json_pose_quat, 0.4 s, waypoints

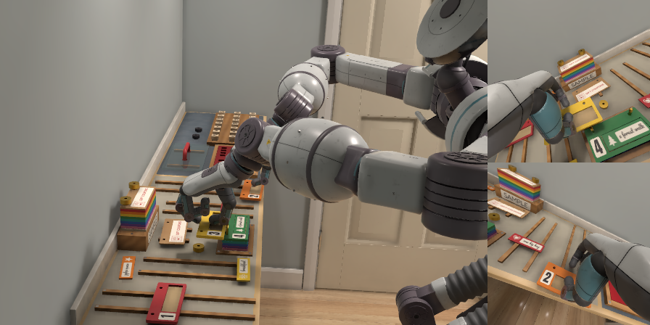R 663 -95 24, 0 14 -99, 100 -6 -1, 12, tips 24 36 134, 26 81 136, 9 54 93. L 742 266 75, 0 -14 -99, -100 0 0, 7, tips 24 -38 134, 27 -75 136, 9 -56 79. Base. Camera 616 1489 681, 3 -94 -35, -100 -5 4
{"right": {"position": [0.663, -0.095, 0.024], "rotation": [0.051, -0.728, -0.682, -0.047], "gripper": 0.012, "thumb": [0.024, 0.036, 0.134], "index": [0.026, 0.081, 0.136], "middle": [0.009, 0.054, 0.093]}, "left": {"position": [0.742, 0.266, 0.075], "rotation": [0.048, 0.707, -0.704, 0.051], "gripper": 0.007, "thumb": [0.024, -0.038, 0.134], "index": [0.027, -0.075, 0.136], "middle": [0.009, -0.056, 0.079]}, "base": [0.000, 0.000, 0.000]}

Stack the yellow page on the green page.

{"right": {"thumb": [0.024, 0.035, 0.134], "index": [0.025, 0.081, 0.135]}, "left": {"position": [0.700, 0.199, 0.074], "rotation": [0.047, 0.707, -0.703, 0.051], "gripper": 0.000, "thumb": [0.025, -0.046, 0.131], "index": [0.028, -0.068, 0.133]}}
